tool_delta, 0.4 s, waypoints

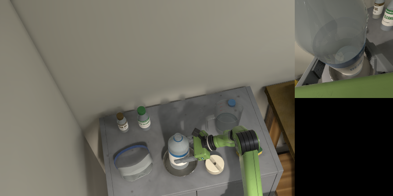R -64 1479 710, -91 42 1, 1 0 100, 78. Camera 1605, -10 83 55, 99 12 0

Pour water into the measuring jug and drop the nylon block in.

R489500505500501500494
